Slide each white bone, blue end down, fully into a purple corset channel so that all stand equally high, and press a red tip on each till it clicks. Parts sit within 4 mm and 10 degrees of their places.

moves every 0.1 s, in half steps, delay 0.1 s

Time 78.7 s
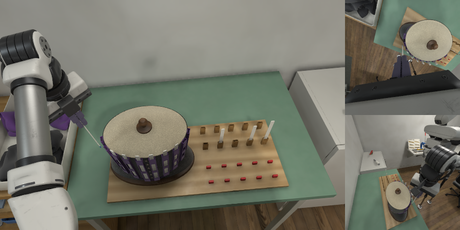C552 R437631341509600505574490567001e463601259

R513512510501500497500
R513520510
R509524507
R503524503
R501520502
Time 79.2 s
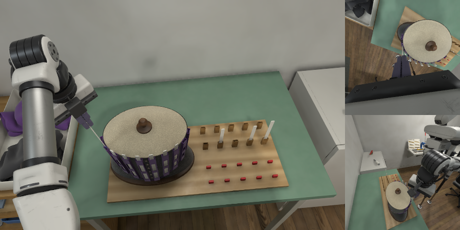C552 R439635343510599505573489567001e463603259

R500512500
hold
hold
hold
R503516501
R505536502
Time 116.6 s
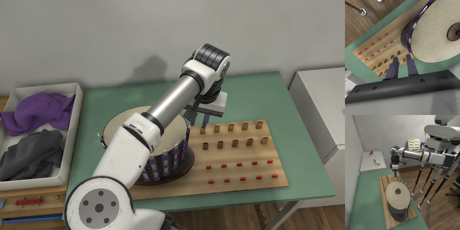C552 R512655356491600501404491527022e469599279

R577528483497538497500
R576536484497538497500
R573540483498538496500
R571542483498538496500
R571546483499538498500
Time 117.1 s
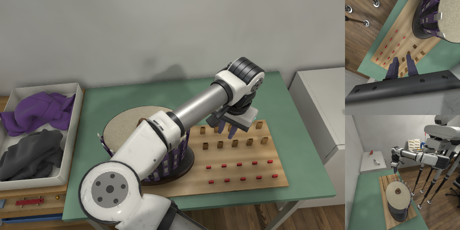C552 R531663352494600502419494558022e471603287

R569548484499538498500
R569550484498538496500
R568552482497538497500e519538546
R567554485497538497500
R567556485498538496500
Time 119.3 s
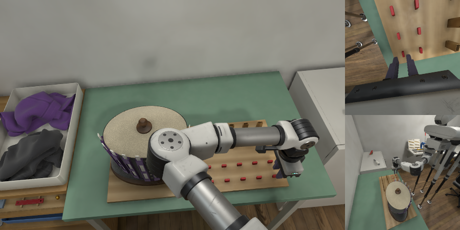C552 R576707343500600500492500600022e492628319

R502532504
R501534502
R500530500
R500522500
R500512500
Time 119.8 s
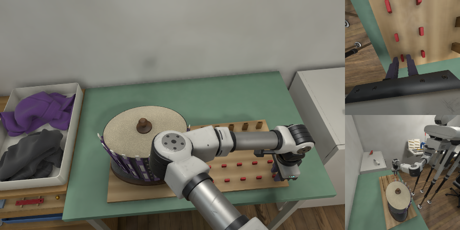C552 R576715343500600500492500600022e493632319

hold
hold
R500500500500500500478
hold
hold
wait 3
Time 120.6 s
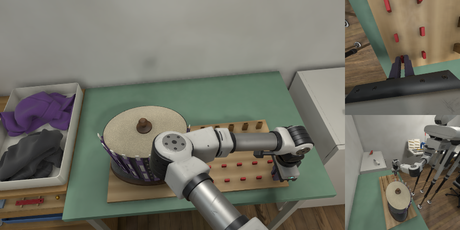C552 R577716343500600500492500600007e493633319

hold
hold
R500478500
R498452501
R483426505501490502500e479466485
R464414508501480502500e470456474
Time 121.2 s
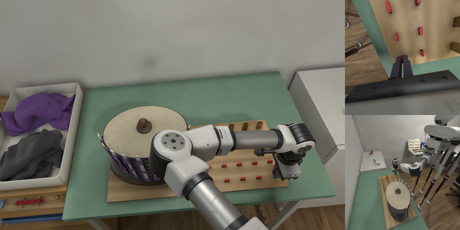C552 R576711343500600500492500600006e492630319

R450416510501470502500e461454464
R441426514501466502500
R437432515503462503500
R435432516503462503500
R436430514502462504500
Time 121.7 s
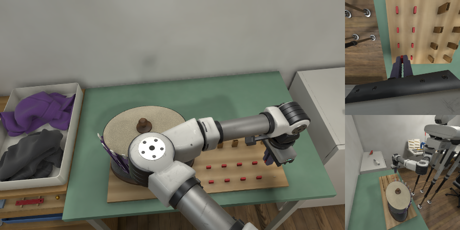C552 R564690346498600502467498594006e483619310

R436430514502462504500
R434432514502462504500
R435432516502464504500
R435432516502464504500
R435434516503462503500
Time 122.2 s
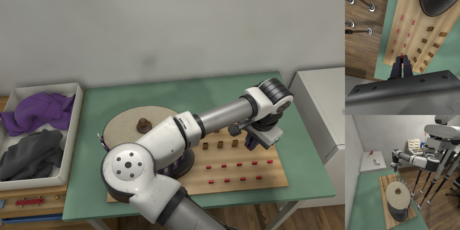C552 R547672349495600502437495578006e475609297

R433436515503462503500
R433440515501462502500
R431444516502462504500
R429448517502462504500
R424454516502462504500
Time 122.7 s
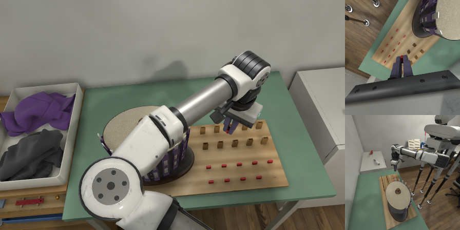C552 R530656353493600502415493552006e472600286

R423460517503464503500
R423472517503464503500
R426482516502466504500
R443498513501476502500
R463510509501486502500
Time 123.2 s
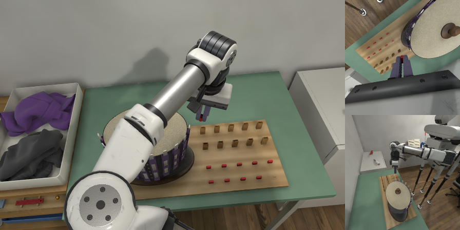C552 R510647357490599501403490522006e470595279

R482516503
R494512500
hold
hold
hold
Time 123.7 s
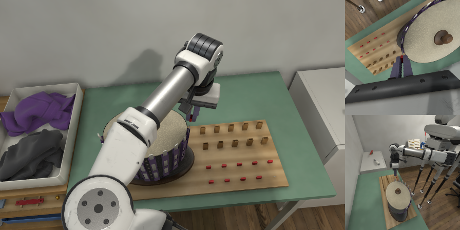C552 R505649358489599500402489516006e470596278

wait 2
R498516501
R496532502499498498500
R496540502
R496538502e494526500
R498530501
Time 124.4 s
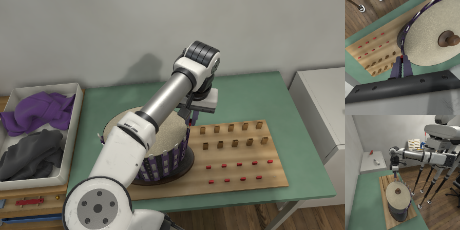C552 R504655358490599500402490515006e469598278

R498522501
R498518501
R497522499
R497522499
R497522499500500500500
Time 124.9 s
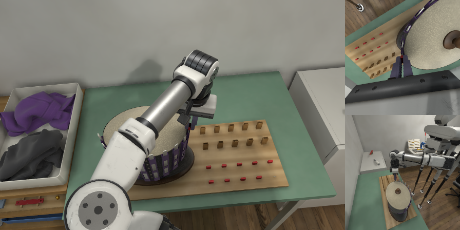C552 R504660358490599500402490515006e468602278

R498522501
R498522501
hold
R497522499
R497520499
R497514499
R498506501497500499510
R500502500
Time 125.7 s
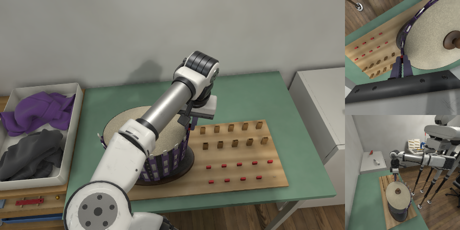C552 R504661358489599501402489515006e468602278

R500500500
hold
hold
hold
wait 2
R506478500500502500506
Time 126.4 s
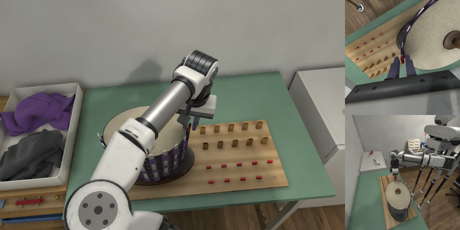C552 R504661358490599500402490515016e468602278

R515458500500504500500
R543460499500516500500
R572478496499530498500
R587496496497538497500
R585508497497538497500
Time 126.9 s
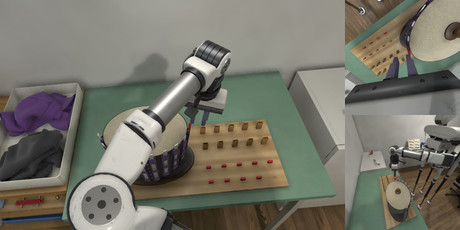C552 R512654358490600501404490526022e470599281

R584516498497538497500
R581522497498538496500
R579528497498538496500
R575532499498538496500
R573538498497536497500
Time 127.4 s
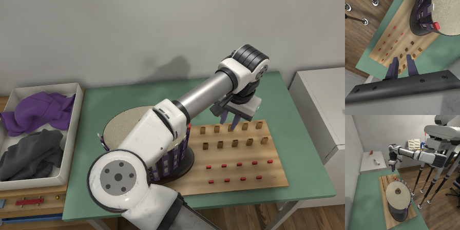C552 R533658357493600502418493557022e475601292

R570542497497536499500
R568548498498538496500
R565552499498538496500
R562558498498538496500
R561562496498538496500
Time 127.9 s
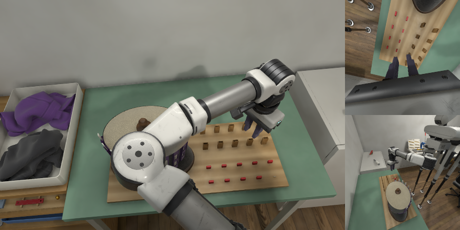C552 R551669357496600502442496581022e481608304

R559566497498538496500
R558568498499538498500
R556570498499538498500
R556570498498536496500
R549576499498532496500
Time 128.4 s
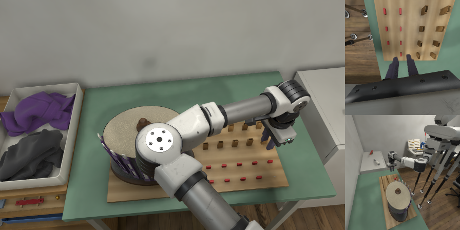C552 R567687357498600501472498596022e488618315

R540580498499528498500e529556527
R525570498499518498500e518548516
R511552500
R502530499
R500516500
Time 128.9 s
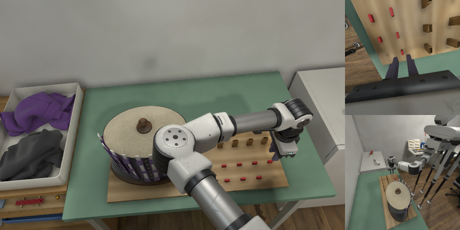C552 R575705357500600500492500600022e495629321

hold
hold
hold
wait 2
R500512500
R499524498
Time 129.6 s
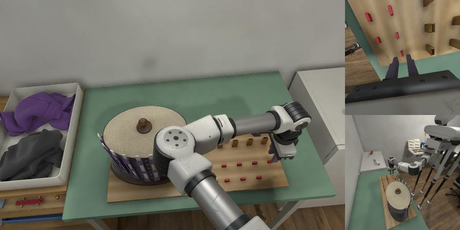C552 R575707357500600500492500600022e495630321

R499532498
R498534501
R500532500
R500524500
hold
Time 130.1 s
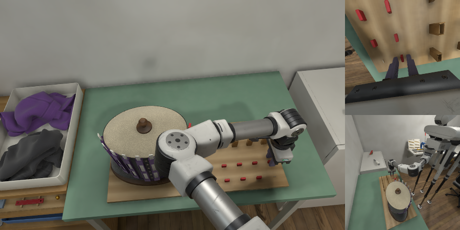C552 R575715357500600500492500600022e495634321

R500504500
hold
R500502500500500500478
hold
hold
hold
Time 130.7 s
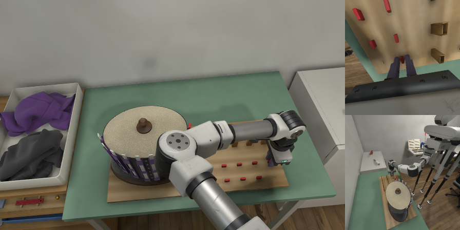C552 R575716357500600500492500600010e495635321

hold
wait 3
R500474500
R496448500500498500500
R478420498501492502500
R457408496501484502500
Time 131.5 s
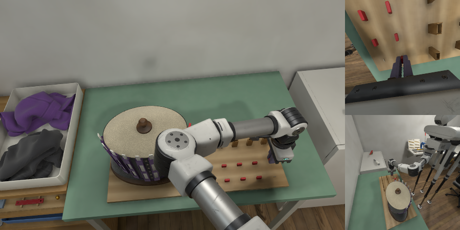C552 R575711357500600500492500600006e495632321

R437406494501476502500
R425412492501472502500
R419416493502470504500
R419418493502468504500
R419416493502468504500e457458438
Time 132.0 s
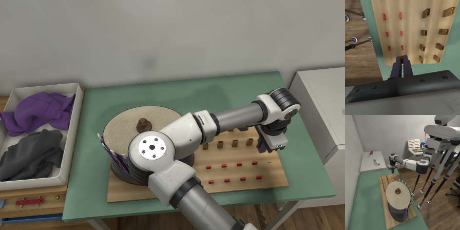C552 R559687355498600502471498596006e483618309

R421416492502468504500
R419416493502470504500
R417418493502470504500
R414422492503468503500
R410426492503466503500
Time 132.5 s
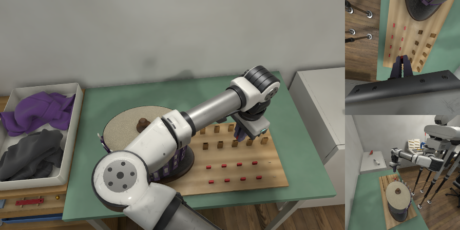C552 R538665353495600503446495584006e473606292

R406432492502468504500
R402438493502468504500
R399452492502468504500
R398466490502468504500
R421490492501476502500
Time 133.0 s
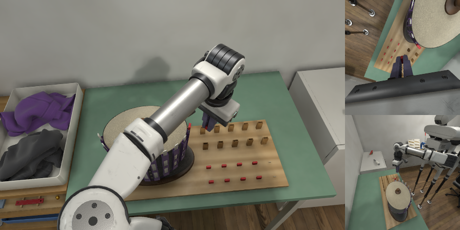C552 R513649350492600504424491565006e468599274

R448508496501486502500
R476514499
R492510501
R500506500
hold
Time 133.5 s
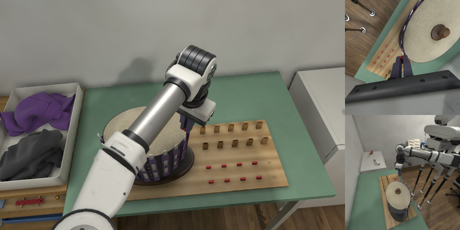C552 R501649349490599503417490555006e466599267

hold
hold
hold
R499516503
R497532503
R497542503
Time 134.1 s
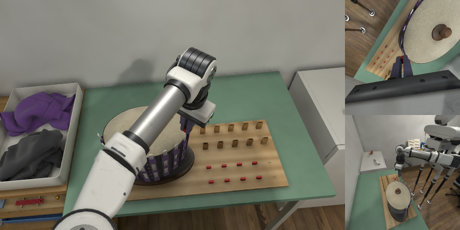C552 R501651349490599503417490555006e465600267

R497538503
R496530502
R498524501
R498522501
R498522501
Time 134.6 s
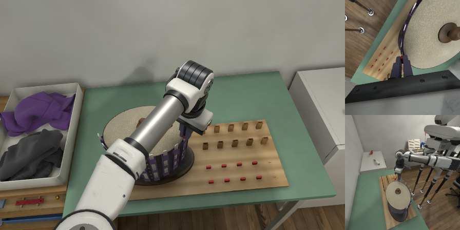C552 R500660349490599503417490555006e464604268

R498520501
R497522499
hold
R498522501
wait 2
R498512501
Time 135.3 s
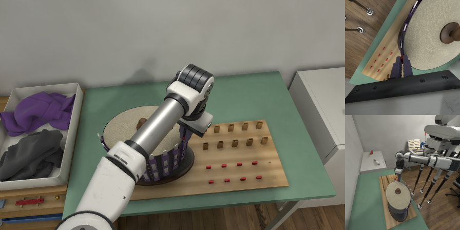C552 R500661349490599504417489555006e464605268

R498504501497498499510
R500502500
R500500500
hold
hold
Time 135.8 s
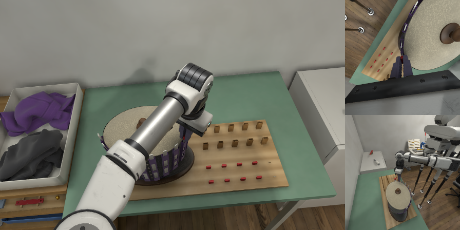C552 R500661349490599503417490554012e464604268

hold
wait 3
R508476499500502500506
R520454496500506500500
R557458491499516498500
R594480487498528496500
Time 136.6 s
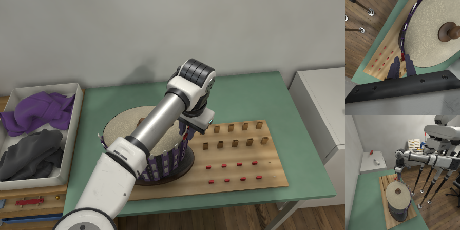C552 R502656349490599503418490556016e465602268

R613494485497536497500
R615504485497538497500
R609526485497538497500
R600550486496538495500e516530565
R586574488496538495500
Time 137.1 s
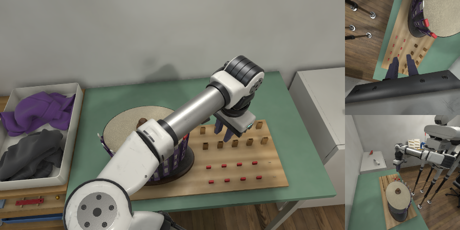C552 R529655346493600503438493578022e469601280

R575588488496536495500
R570594490498536496500
R568594491498536496500
R567596489498536496500
R565596490498536494500
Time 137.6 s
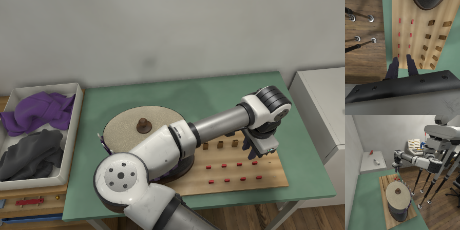C552 R549678344497600502466497594022e474612296

R560598492498532496500
R550594494498528496500
R531578496499516498500
R512558497499506498500
R504536498
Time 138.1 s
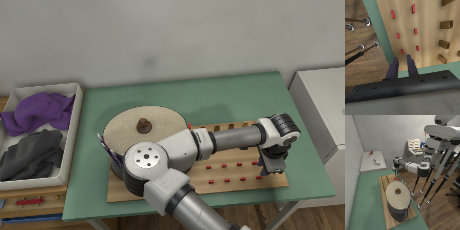C552 R562702342500600500491500600022e481625308

R500518500
hold
hold
R500500500
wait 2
R500510500
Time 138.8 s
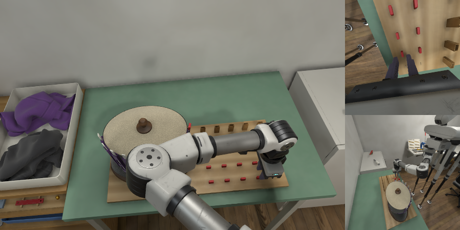C552 R563707342500600500492500600022e481628309

R500522500
R500532500e503526501
R500534500
R500530500
R500524500
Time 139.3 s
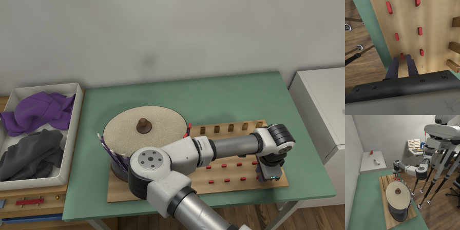C552 R563713342500600500491500600022e482632309

hold
R500504500
hold
R500500500500502500478
R500502500
R500502500500500500500
